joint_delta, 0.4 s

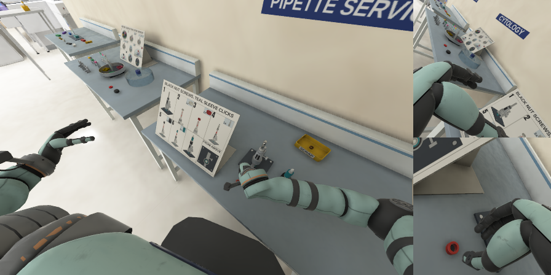R joints 57 31 -79 116 50 -103 119, 385 -8 61, 0 0 -100, 98 19 0, 30, tips 13 18 104, 18 61 105, 3 61 105. L joints -59 32 51 142 92 -16 73, 248 465 329, 86 -50 -9, -49 -87 9, 81, tips 13 10 103, 18 -89 104, 3 -89 105. Torso joints 280. Base. Camera 111 29 623, 59 24 -77, 34 -94 -3

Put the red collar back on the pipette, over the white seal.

R492484473462460539497501t500500500m500500500 L501500499500499500500500 B500500500
